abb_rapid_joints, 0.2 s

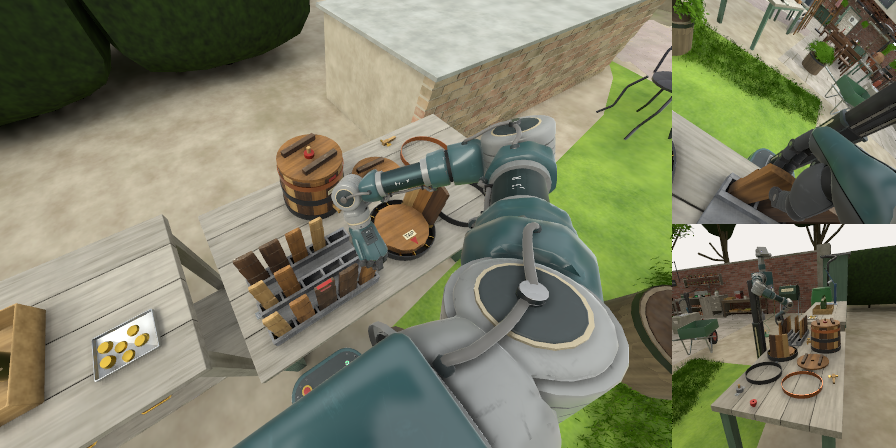R joints 68 62 -106 107 -85 87 43, 303 -276 199, 0 -1 -100, -100 -1 0, 19, tips 15 29 124, 24 63 126, 6 64 126, -10 40 66, -22 39 59. Torso joints 899. Base. Head -31 58. Camera 112 -41 836, 45 -27 -85, -52 -85 0
MoveAbsJ [68.2,62.5,-105.6,106.6,-84.6,86.6,43.1], vmax, fine, tool0;
g_MoveTo 19.4;
Set_thumb [15.0,28.9,124.4];
Set_index [24.0,63.2,125.8];
Set_middle [6.0,63.5,125.7];
Set_ring [-9.8,40.1,66.0];
Set_little [-21.5,39.4,59.2];
Set_torso [898.7];
Set_base [0.0,0.0,0.0];
Set_head [-31.4,57.8];

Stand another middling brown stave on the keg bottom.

g_MoveTo 10.5;
Set_thumb [15.0,32.9,124.4];
Set_index [24.0,57.2,125.8];
Set_middle [6.0,57.5,125.7];
Set_ring [-9.8,40.1,65.9];
Set_little [-21.0,39.7,58.4];
Set_base [0.0,-0.1,0.0];
